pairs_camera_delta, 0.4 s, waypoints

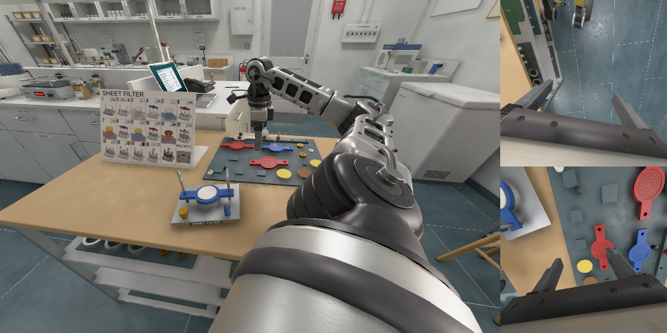R 27 -89 571, 1 79 61, 3 -61 79, 80. L -429 99 -68, 0 81 59, -47 52 -71, 110. Base. Head -62 36. Camera 1212, 0 -81 -59

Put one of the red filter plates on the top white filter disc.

R: position x=+47 y=+26 z=+78 rotation rx=+6.1 ry=+3.1 rz=-0.9 grip=+5 | L: position x=+0 y=+0 z=+0 | base forward=+0 left=+0 turn_left=+0.0
